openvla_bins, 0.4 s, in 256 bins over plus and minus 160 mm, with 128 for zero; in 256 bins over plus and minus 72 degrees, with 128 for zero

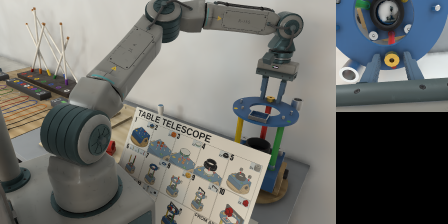R 333 -48 834, -2 89 45, -79 -29 54, 41. Base. Camera 619, 1 -89 -45

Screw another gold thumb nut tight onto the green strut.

128 127 127 128 128 128 100 128 128 128
